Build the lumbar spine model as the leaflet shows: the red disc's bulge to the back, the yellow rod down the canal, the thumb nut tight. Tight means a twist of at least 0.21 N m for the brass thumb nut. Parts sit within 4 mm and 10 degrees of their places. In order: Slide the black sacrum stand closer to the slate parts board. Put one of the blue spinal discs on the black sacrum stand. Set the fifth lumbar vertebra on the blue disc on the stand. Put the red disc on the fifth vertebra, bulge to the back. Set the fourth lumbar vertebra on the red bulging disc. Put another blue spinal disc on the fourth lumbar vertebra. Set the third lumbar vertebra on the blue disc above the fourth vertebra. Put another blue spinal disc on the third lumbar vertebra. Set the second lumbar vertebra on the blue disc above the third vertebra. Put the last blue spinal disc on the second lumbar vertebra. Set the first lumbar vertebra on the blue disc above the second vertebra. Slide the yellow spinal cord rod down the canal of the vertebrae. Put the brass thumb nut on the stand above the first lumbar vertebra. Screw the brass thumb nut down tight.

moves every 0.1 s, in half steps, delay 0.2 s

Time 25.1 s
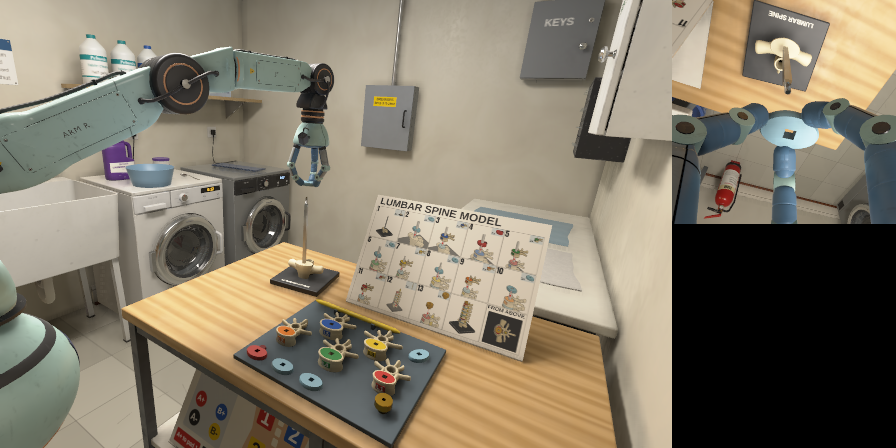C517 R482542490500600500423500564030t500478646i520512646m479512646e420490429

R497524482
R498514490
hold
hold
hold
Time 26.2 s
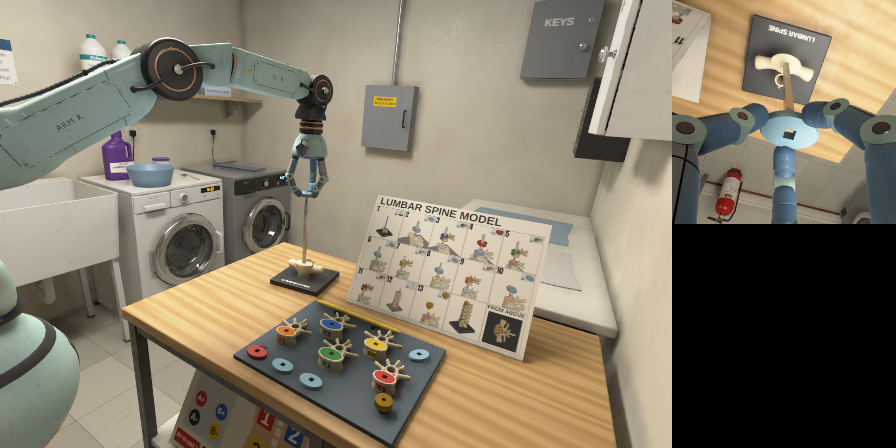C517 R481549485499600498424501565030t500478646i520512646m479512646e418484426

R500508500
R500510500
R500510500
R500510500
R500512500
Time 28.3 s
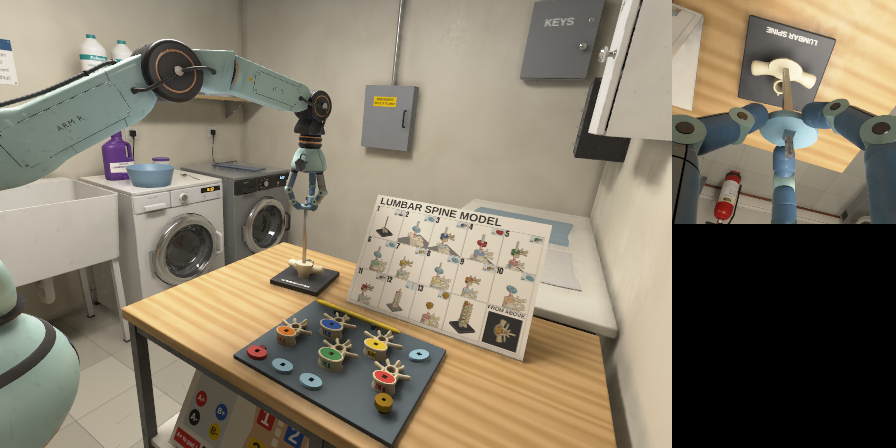C517 R481557485500600498424501565030t500478646i520512646m479512646e418485427

Rt500501500i502501499
Rt500501500i502502499m498502499
Ri502502499m498502499
Rt500501499i504503500m496502500
Ri505503501m495502501
Ri505503501m495502501
Ri505503501m495503501
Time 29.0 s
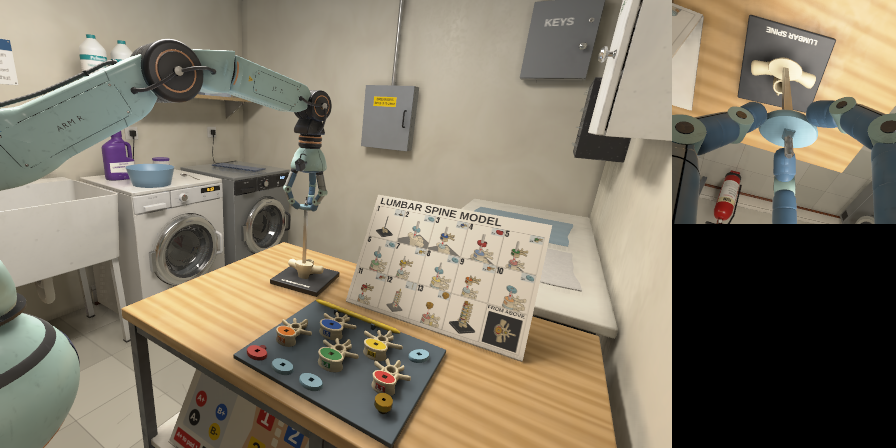C517 R481557486500600498424501565037t500477647i524514645m475515645e418485427

Ri505502501
Ri505502500m496502500
Ri504502500m496502500
Ri504502500m496502500
Ri504502500m496502500
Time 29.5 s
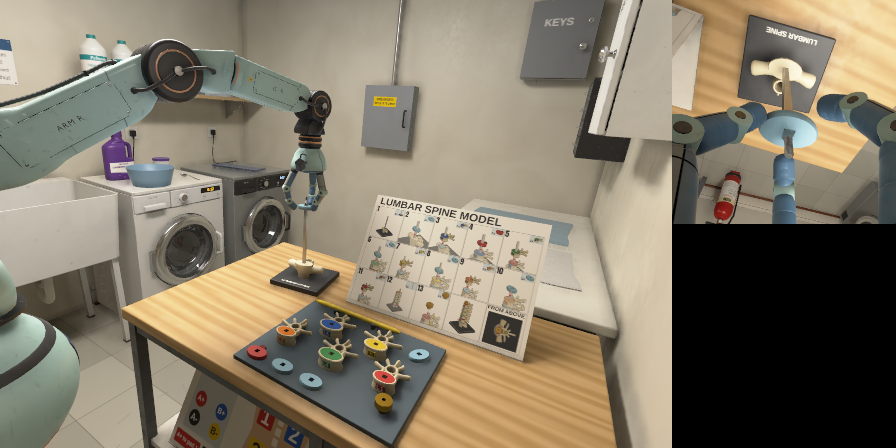C517 R481557486500600498424501565048t500477646i531518646m469518646e418485427

Rm497502500
hold
R498502501
hold
R498500501
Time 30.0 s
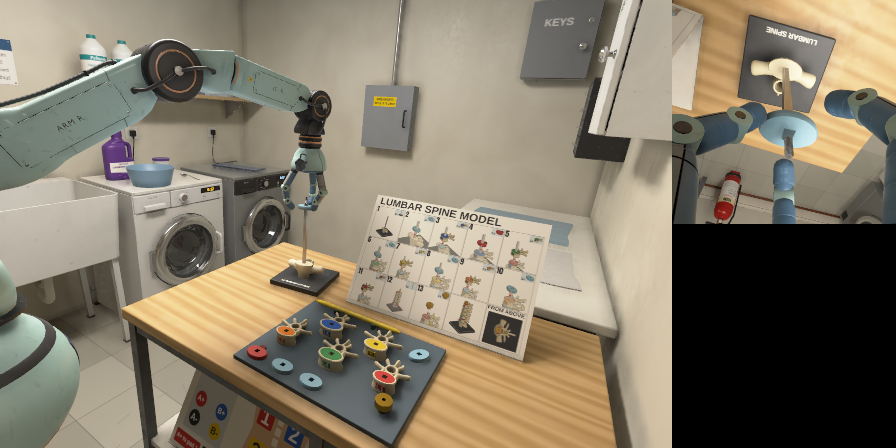C517 R481557486500600498424501565055t500477646i536520646m464521646e418485427

hold
hold
R500506500505500504500
R502514499512500514500t500502500
R502522499519500521500
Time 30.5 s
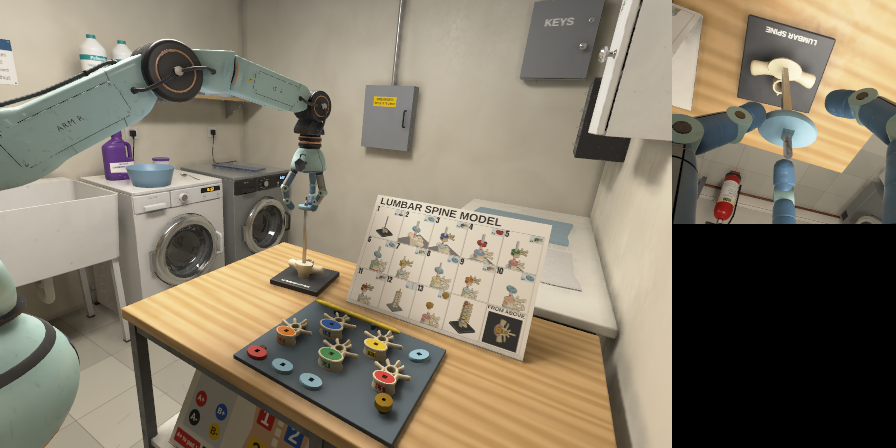C517 R481557486500600498424501565055t500476646i536520646m464521646e418485427

R502528499523500526500
R502528499524500527500
R502528499524502527500
R502530499524502525500
R501534502524500525500
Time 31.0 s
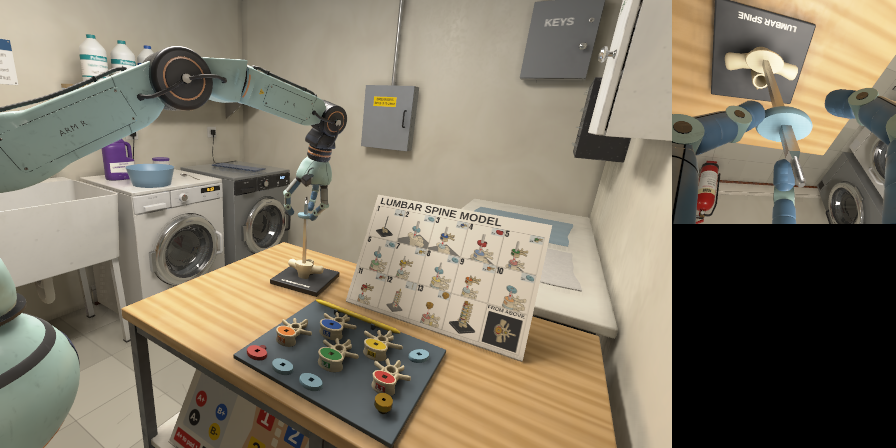C517 R481563485481597515426476563056t500475647i536520646m464521646e425489423

R499544503518500519500
R502560499
R500572500i501501500
R498574501
R498570501m499500500
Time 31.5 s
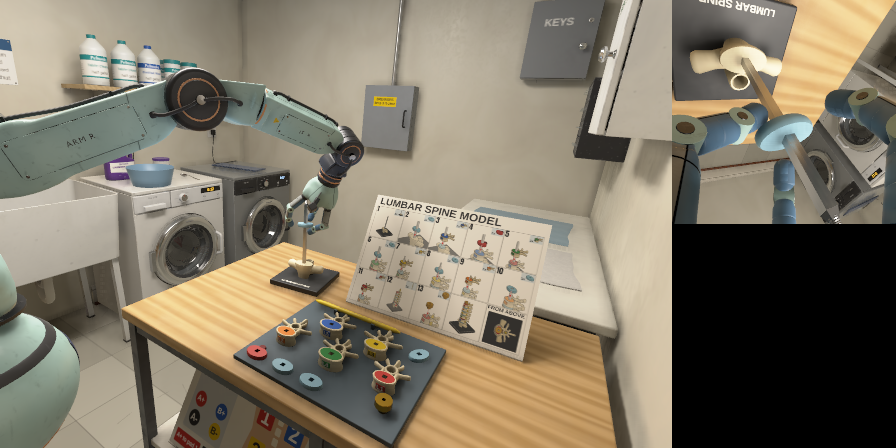C517 R481574486465589530433454558054t500478646i536520646m464521646e432497420

R498566501
R498552501
R498534501
R498518501
Rm500501500
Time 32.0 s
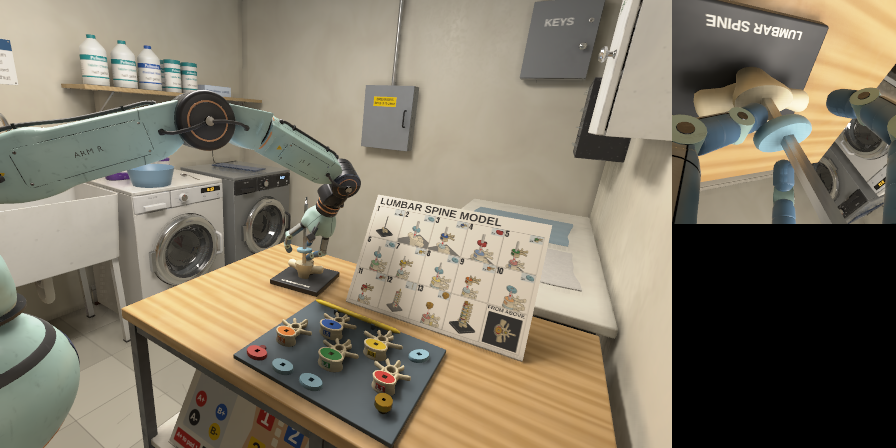C517 R480592486465589530433453558055t500478646i537521646m463521646e434505422

hold
hold
R503500498
R507500493
R510500490
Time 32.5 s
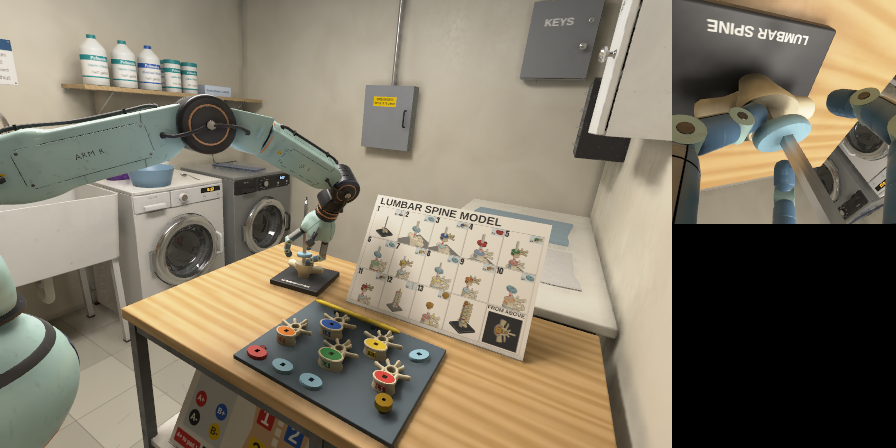C517 R480594486465588530433453558056t500478646i537521646m463522646e435506422

R510500490
R509500492
R510498490
R514496485500506500500
R518494477500512500500
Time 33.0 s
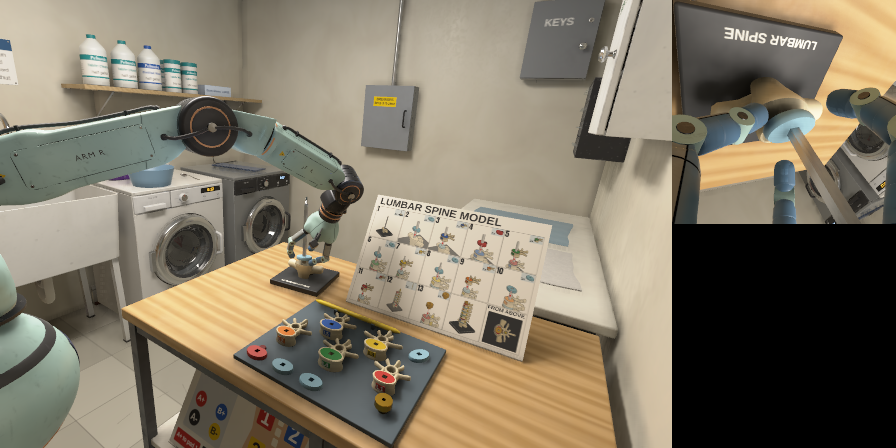C517 R483594484465589530433454558056t500478646i537521646m463522646e436507421

R527490462501522502500
R532490448501530502500
R532492437501536502500
R526494433500538500500
R521498429500538500500
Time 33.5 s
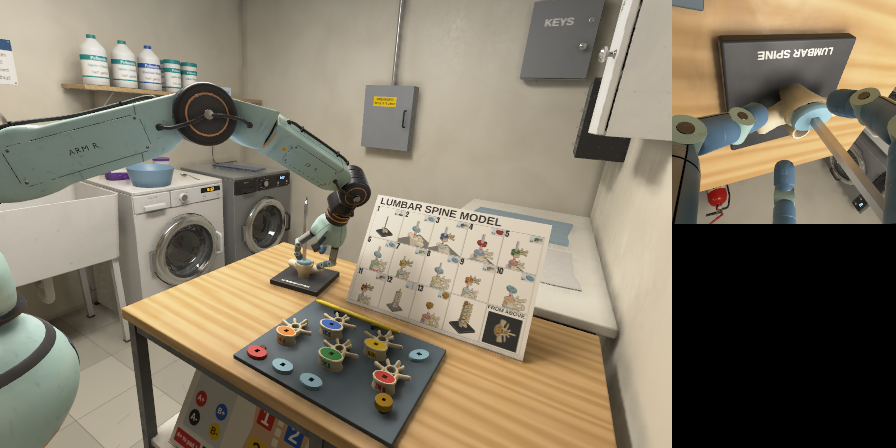C517 R489592474470588537445453569056t500478646i537521646m463522646e437501415

R515502426500536500500
R512504426500536500500
R509504425501538502500
R506504425501538502500
R505506426500538500500
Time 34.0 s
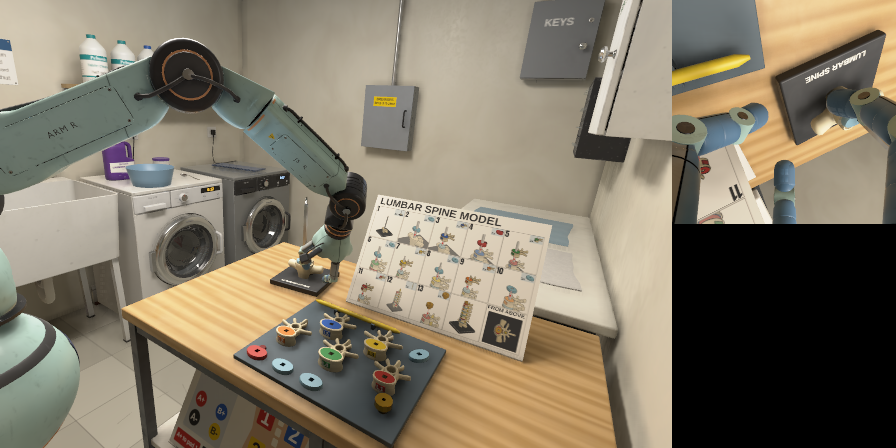C517 R495592455485587546473451583056t500478646i537521646m463522646e436488404

R505508426500538500500
R504510424500536500500
R504510424500536500500
R502510426500538500500
R502510426500538500500
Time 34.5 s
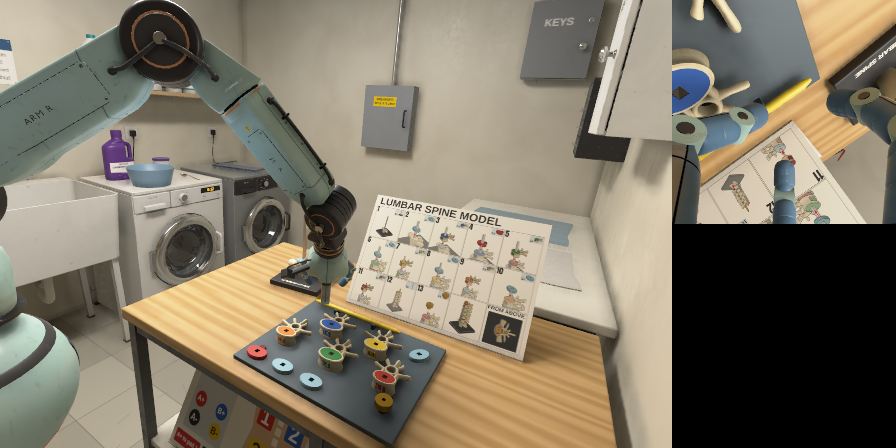C517 R497594435502587550504450587056t500478646i537521646m463522646e434479393

R501512428498536501500
R501510441498528501500
R499508457500520500500
R501506477499510498500
hold
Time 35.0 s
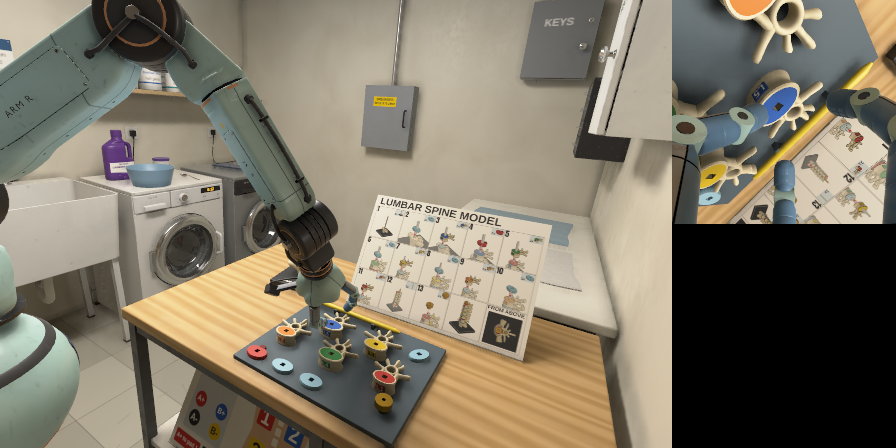C517 R498597416517587547530450581056t500478646i537521646m463522646e432474385

R500500500
hold
Rt500509500i504502500m496502500
Rt500517495
Rt500524486
Rt500524482
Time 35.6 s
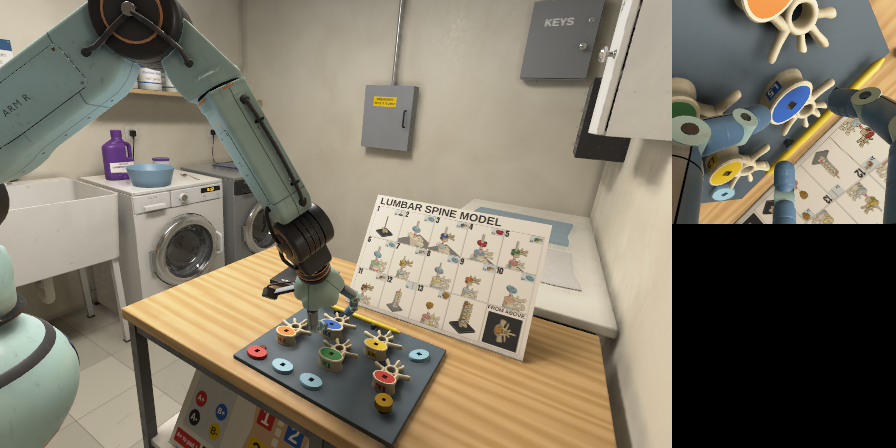C517 R498597414519587546532450581055t500483646i539522646m462523646e432473383

Rt500521480
Rt500517484
Rt500514486
Rt500512481
Rt500507489
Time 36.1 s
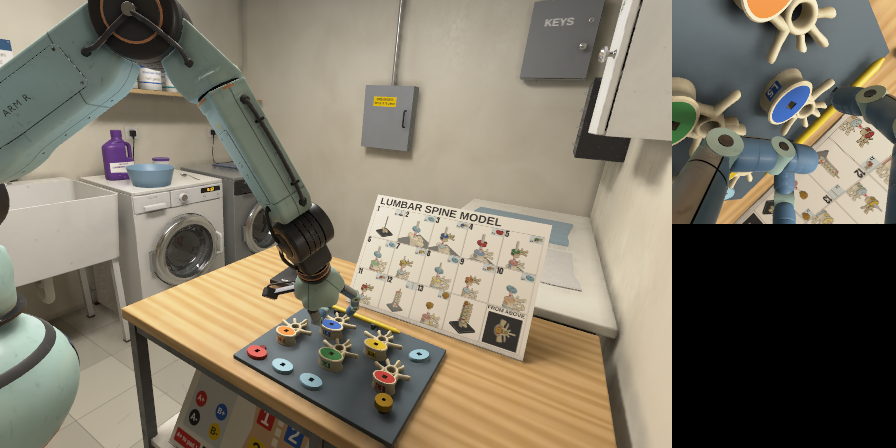C517 R498597414519587546532450581059t500519620i541523646m460524646e432473383

Rt500503493
Rt500500496
hold
Rt500500496
R500504500t500500496
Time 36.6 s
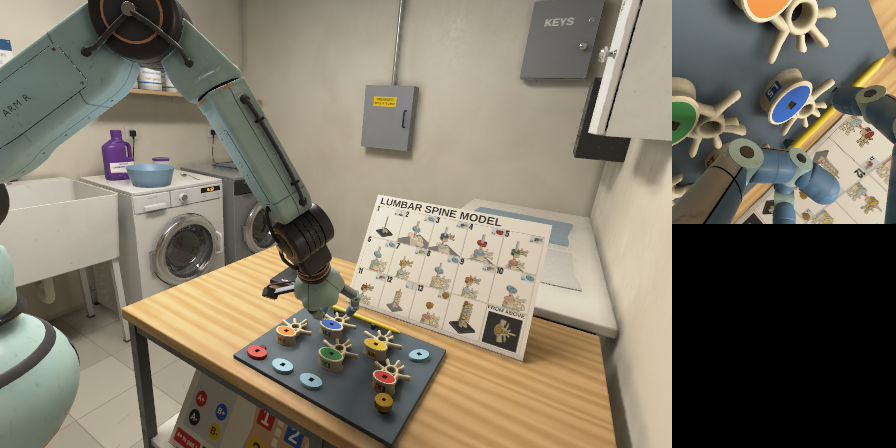C517 R498597414519587546532450581065t500527604i541523646m460524646e432473383

R501518504500502500500t500500496
R502534510
R502542510501502502500
R505538507
R502532503500502500500t500500501
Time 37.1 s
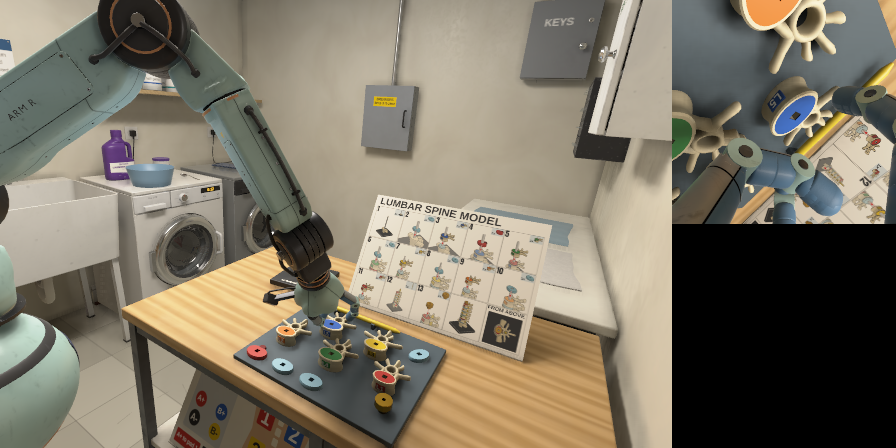C517 R498602416519587546533450580065t500527599i541523646m460524646e434476384

R500524500
R499514498t500501502
Rt500501502
Rt500501502
Rt500500502
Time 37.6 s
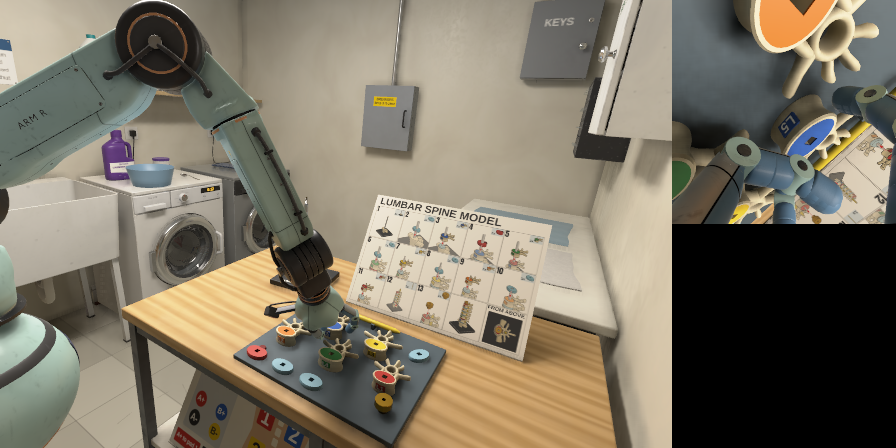C517 R498609416519587546534450580065t500528600i541523646m460524646e438481385

Rt500500501i490495500m509494500
Ri491495501
Ri491495500m509494500
Ri493496500m507496500
Ri491495499m509496500
Ri490495499m510496500
Ri489496499m512496499
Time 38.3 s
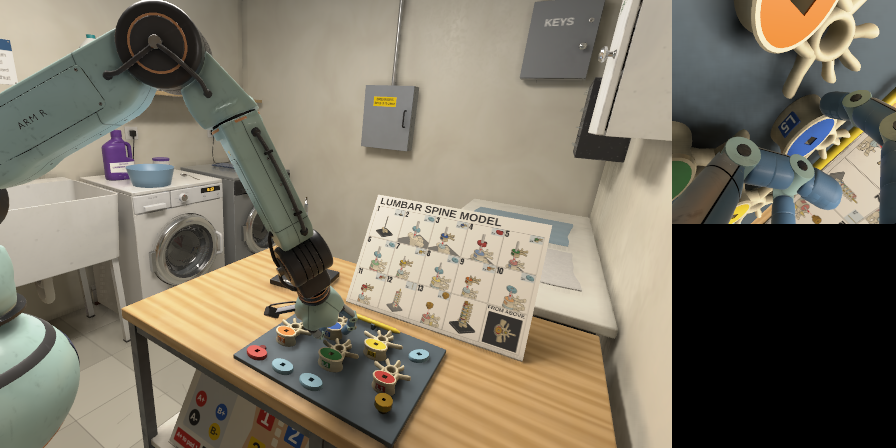C517 R498609416519587546534450580053t500528602i533518647m467518647e438481385

Ri487496498m514496497
Ri485497496m516496496
Ri484497496m516497496
hold
hold
hold
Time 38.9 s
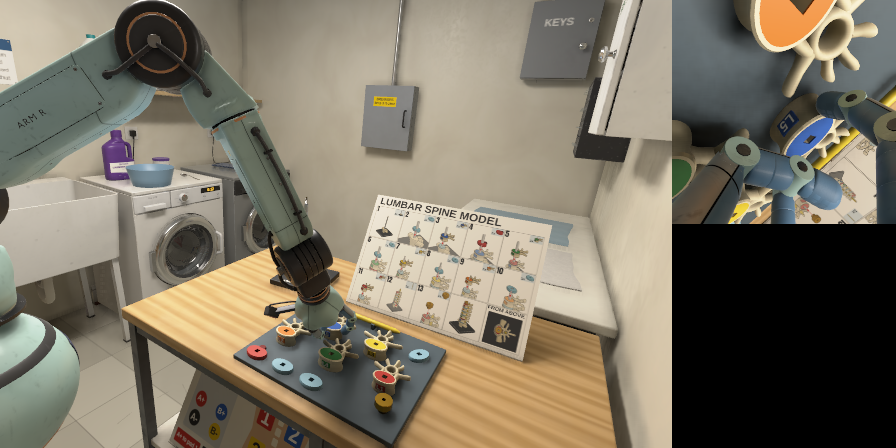C517 R498608416519587546534450580051t500528602i532517648m468517648e438481385

R499488503
R499468506
R497438514502498499500
R493418525502496499500
R487412538502494499500
R485414552503494501500
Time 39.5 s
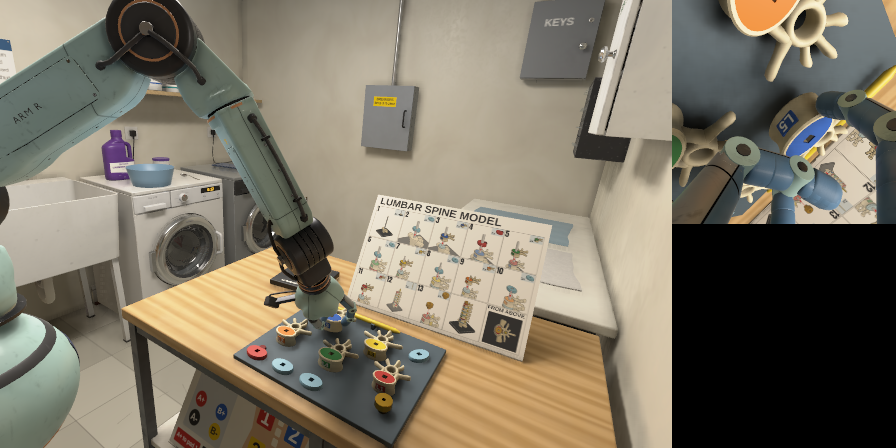C517 R498601418519586547533450580051t500528602i532516648m468517648e434476385

R483416560503494501500
R482420566503494501500
R480422570503494501500
R481424571500494500500
R480426572500494500500
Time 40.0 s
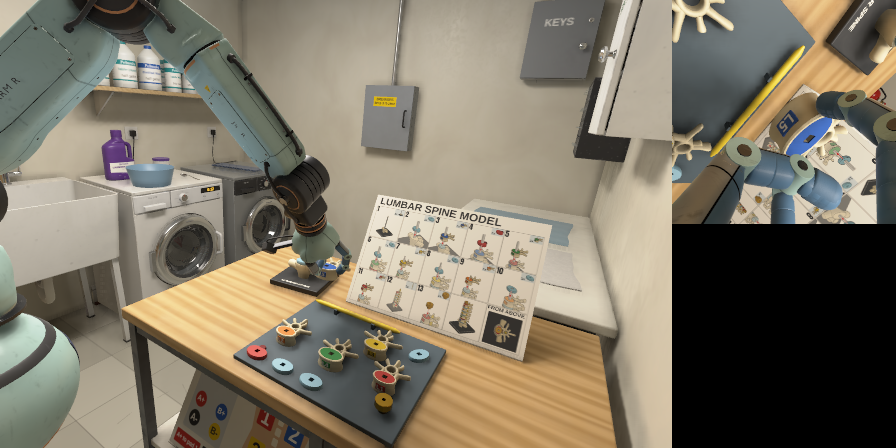C517 R494578432517585549529448580051t500528602i532516648m468517648e421464390

R480424572503496501500
R478426574503496501500
R476428575502496499500
R476434578502496499500
R475440583503496501500
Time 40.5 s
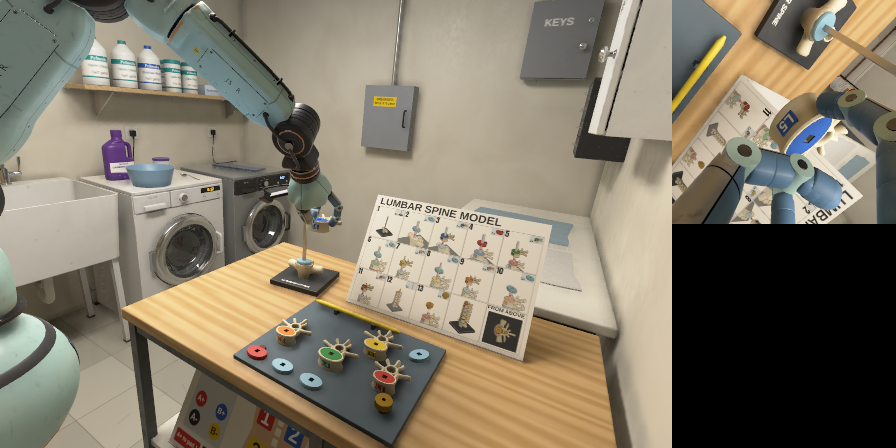C517 R488557452515585550525447581051t500528602i532516648m468517648e409457394

R474454589500496500500
R472468590500496500500
R478486574
R484498555503498501500
R492502527
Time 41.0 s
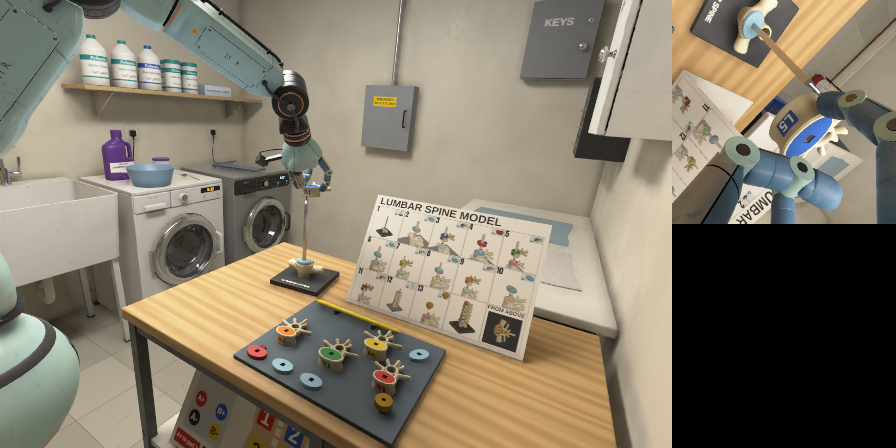C517 R481543475514585551522447582051t500528602i532516648m468517648e403456401

hold
R500498500
hold
R500500500
R502504499
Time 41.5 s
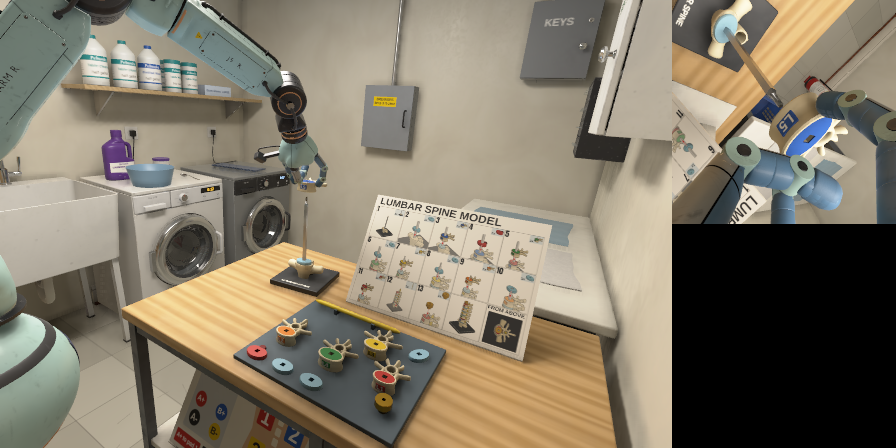C517 R479543482514585552522447582051t500528602i532516648m468517648e403457404

R502508496
R502510496500498500500
R501510497
R501510497
R502510499
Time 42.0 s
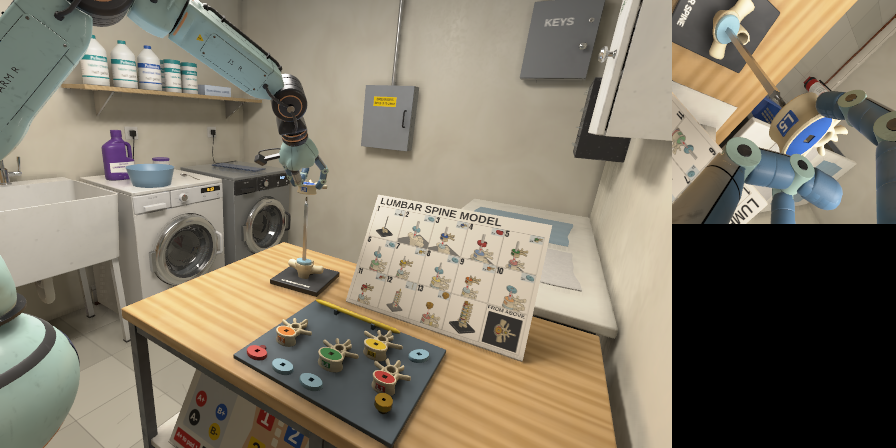C517 R479545482513585552521447582051t500528602i532516648m468517648e404457404

R500510500
R500508500
R500506500
R500506500
R500506500
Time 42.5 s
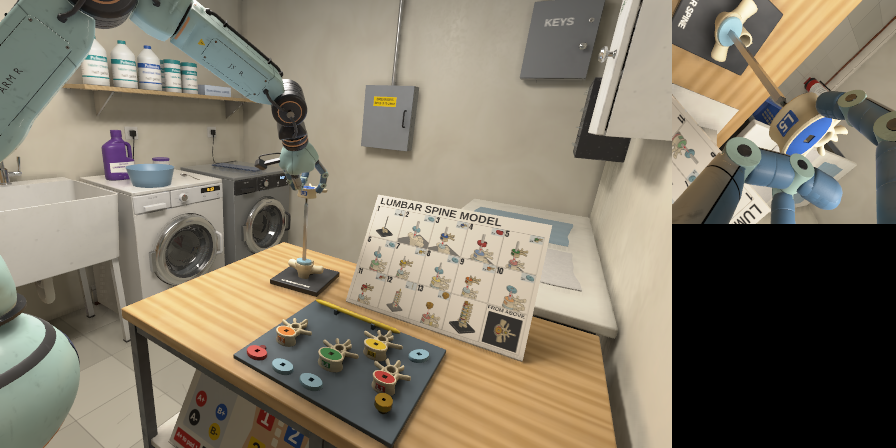C517 R479547481513585552521447582051t500528602i532516648m468517648e405458404

R500508500
R499508498
R500510500
R500508500
R500510500
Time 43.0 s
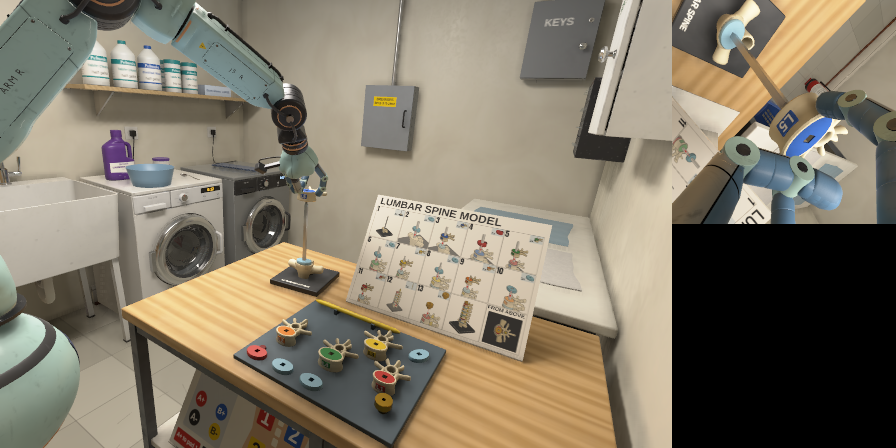C517 R479549481513585552521447582051t500528602i532516648m468517648e405458405

R500510500
R500510500
R500510500
R500510500
hold
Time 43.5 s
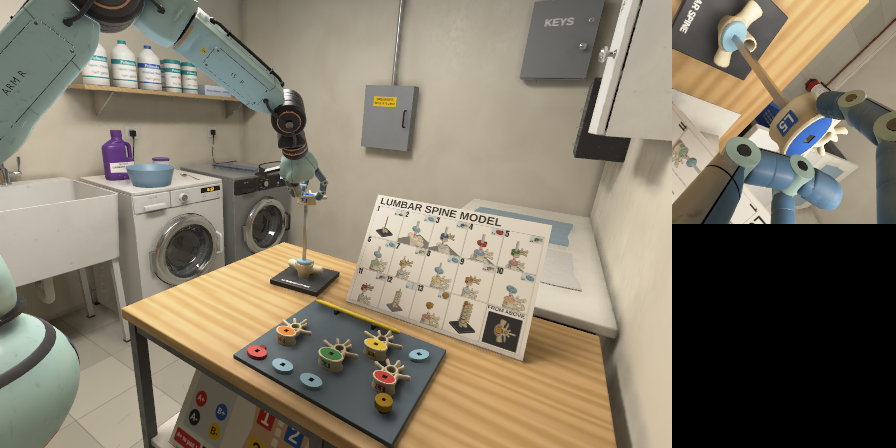C517 R479552481513585552521447582051t500528602i532516648m468517648e406459405

R500502500
hold
hold
R500522500
R500544500
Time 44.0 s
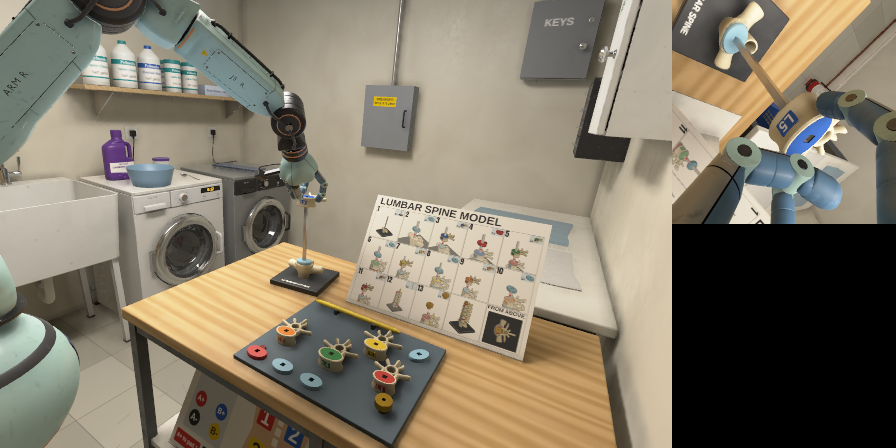C517 R479553481513585552521447582051t500528602i532516648m468517648e407460406

R500562500
R500570500
R500576500
R500576500
R502578499
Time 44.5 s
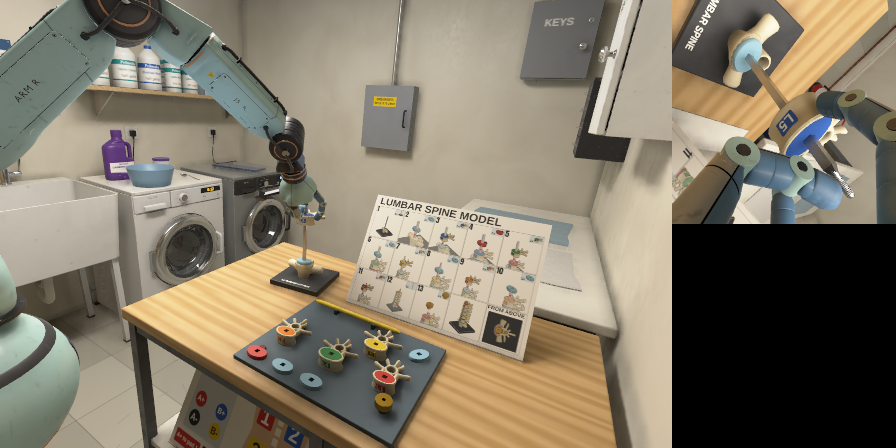C517 R479568481513585552521447582050t500528602i532516648m469516648e411464409

R500574500
R500570500
R500560500
R500544500
R500526500
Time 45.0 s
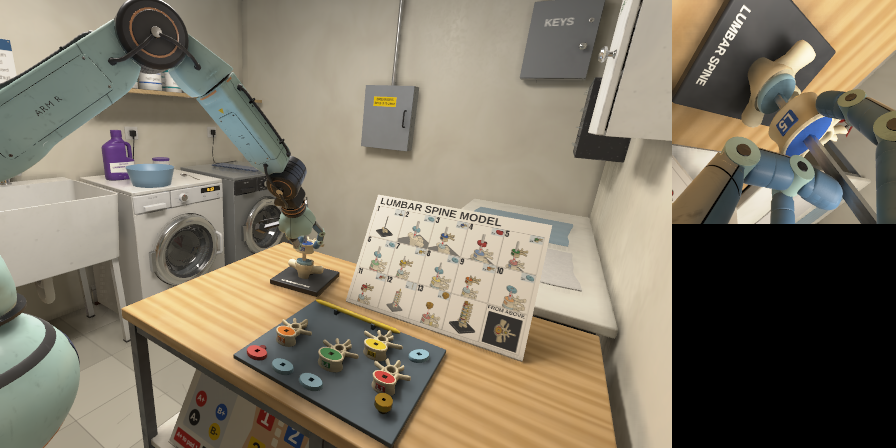C517 R479588481513585552521447582050t500528602i532516648m469516648e418473414

R500510500
hold
hold
Ri509505500m491505500
Ri511506500m489506500
Ri512507500m488507500
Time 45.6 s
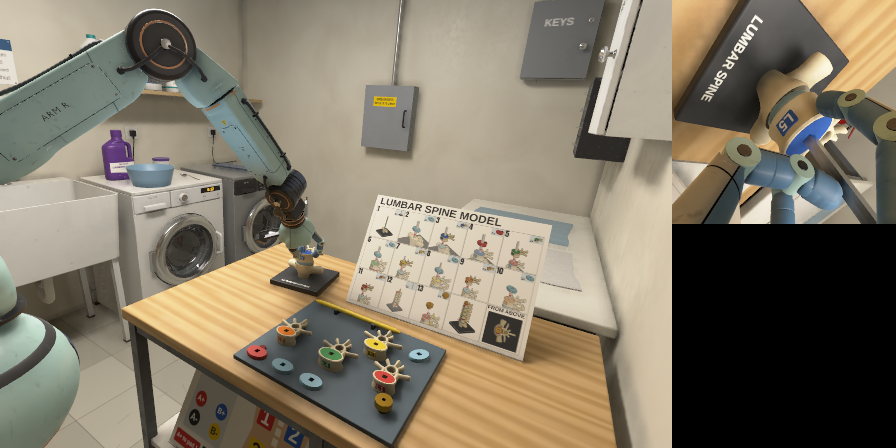C517 R479593481513585552521447582050t500528602i532516648m469516648e420477416

R500500500498500501500i508505499m492505499
Ri501502499m499502499
Ri498501499
Ri497500500m502500500
Ri498500500m502500500
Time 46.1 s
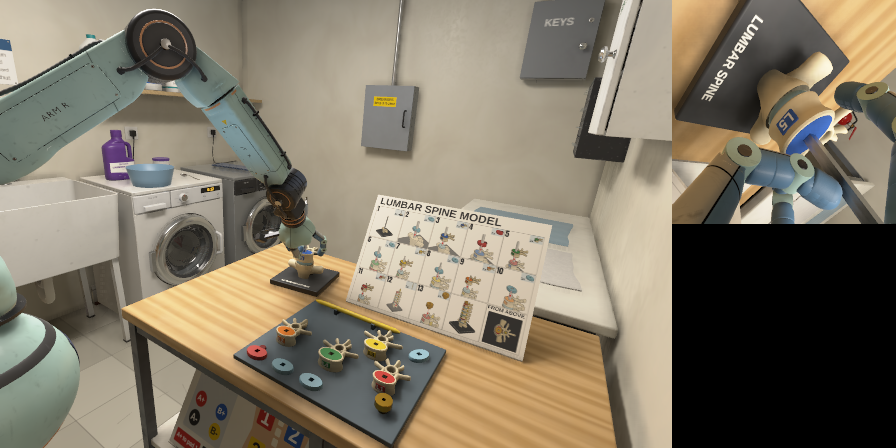C517 R479593481513585551521447582069t500528602i544523647m457524647e420477416

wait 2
R496500483498502501500
R492500464494504502500
R488500438488506504500
R484502414483508507500
R480502402481510508500
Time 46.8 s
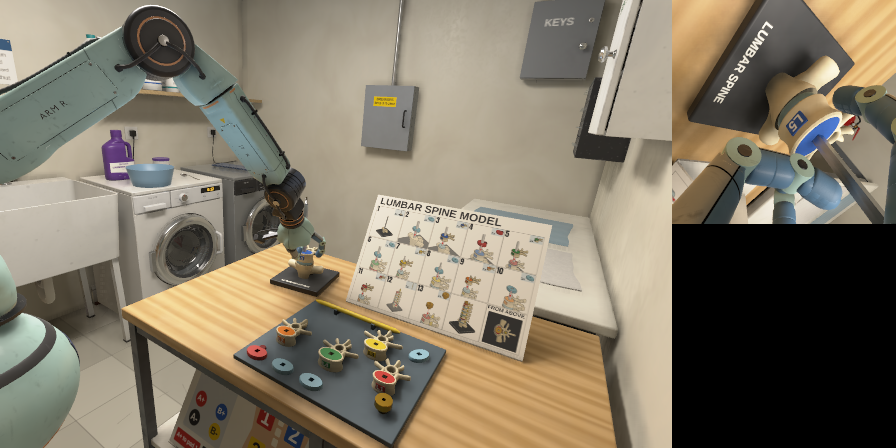C517 R478593478513586549523449583066t500528602i541524647m459524647e420475414

R480504394480510509500
R479506393477510509500
R481508392475512510500
R482508393477512509500
R482510393477512509500
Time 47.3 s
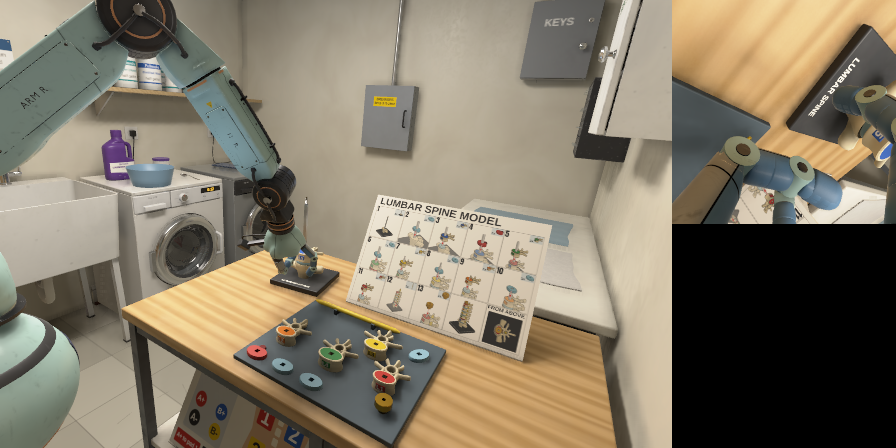C517 R473594451510594533533465588066t500528602i541524647m459524647e417467406

R480510394477512509500
R479510393477512509500
R480508394477512509500
R483508398478512510500
R486508417481508508500
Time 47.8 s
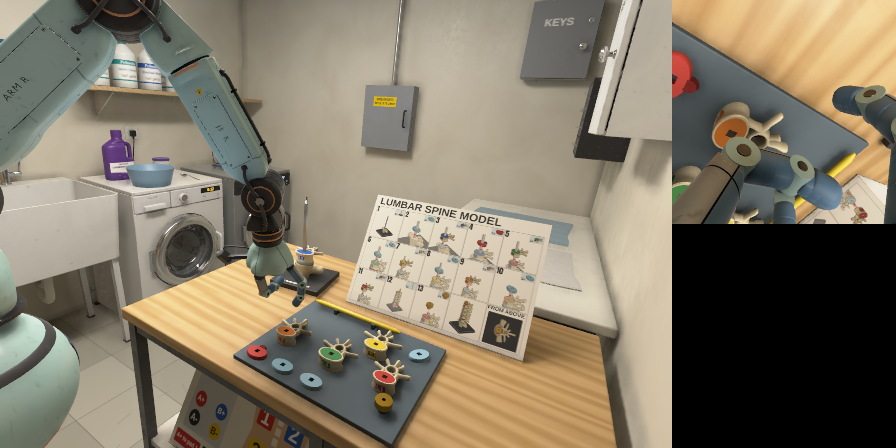C517 R468596422505599514545486588066t500528602i541524647m459524647e417463397

R491506441486506505500
R493504469
hold
hold
hold
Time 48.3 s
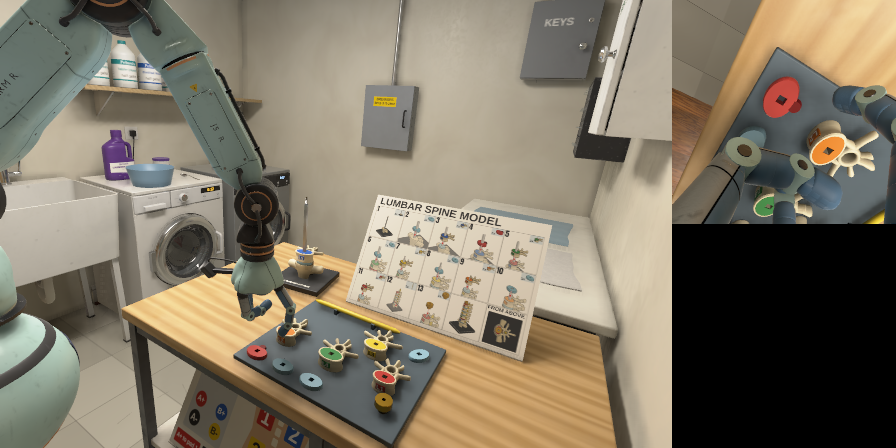C517 R465598402500600501552500585066t500528602i541524647m459524647e418462392

Rt500489517i487493500m512493500
Rt500455540
Rt500445539
Rt500459522
Rt500478506
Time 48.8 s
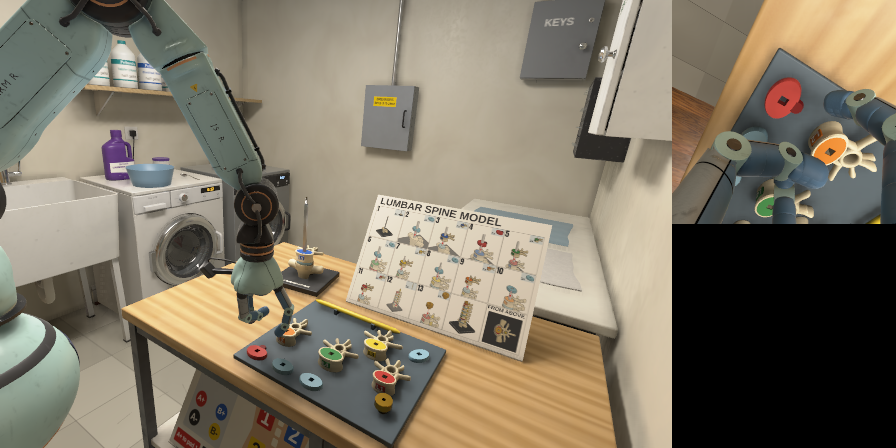C517 R465598402500600500552500585044t500514623i532519647m467519647e418462392

Rm501499499
Rt500496501
hold
R500502500t500498501
R502516499500502500500
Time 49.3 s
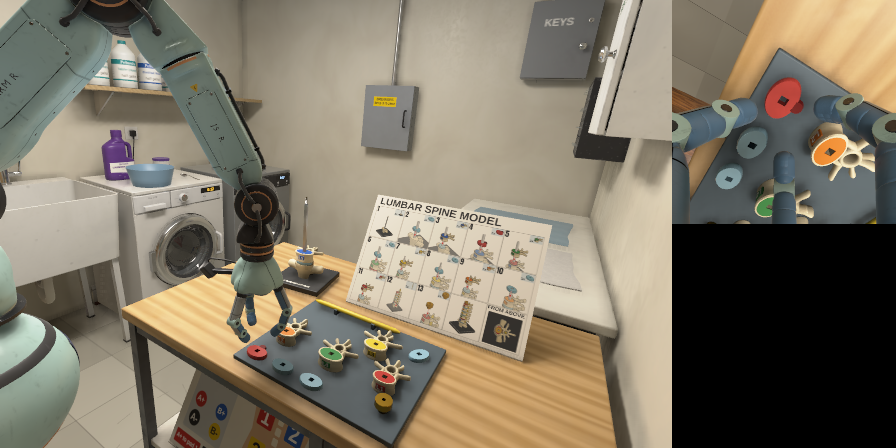C517 R465598402500600500552500585048t500469646i528517647m472516647e418462392

R503532501500504500500
R504540502500504500500
R501540502500504500500
R500536500
R500528500
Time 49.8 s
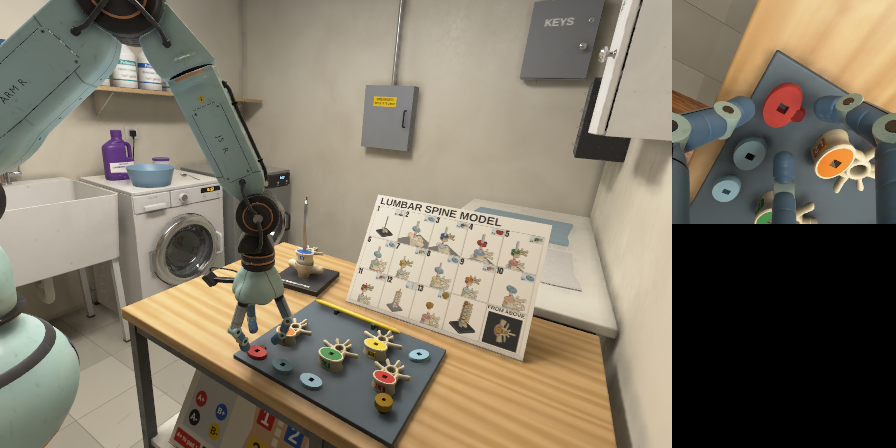C517 R465604402500600500554500584049t500468647i528517647m472516646e422466394

R500514500
hold
R500502500
hold
Rt500506500i495497500m505498500
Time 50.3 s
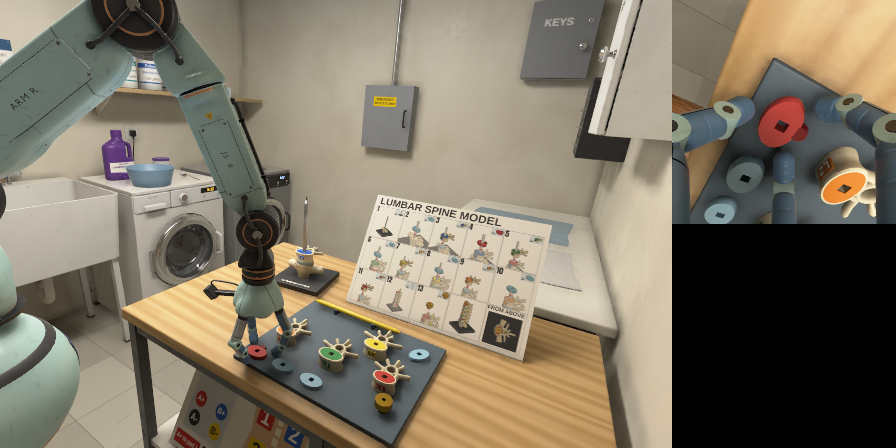C517 R465610403500600500555500584049t500468647i528516647m472516646e425469395

Rt500512500i490494500m510495500
Rt500512500i490494500m510494500
Rt500505500i491495500m509495500
R500502500t500502499i498498499m501499499
Rt500505497i493496496m505497497
Rt500509496i490494495m509494495
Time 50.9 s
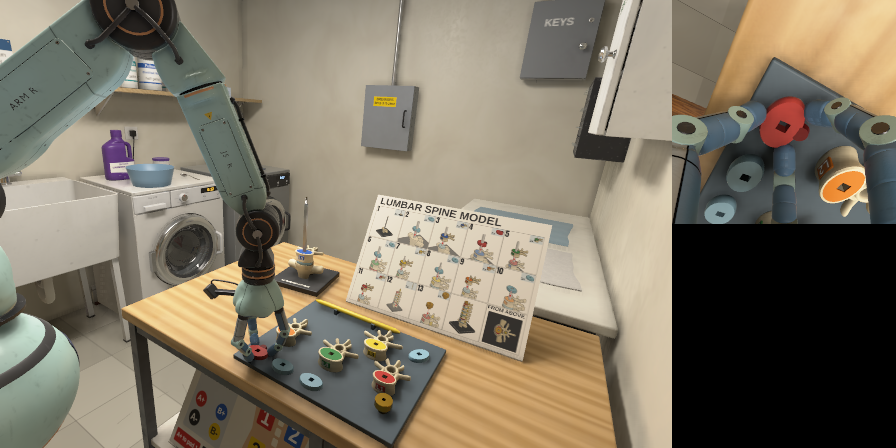C517 R465609403500600500555500584033t500476648i522513648m479512648e425469395

Rt500510496i489493495m511494495
hold
hold
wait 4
R501486502
R501468504
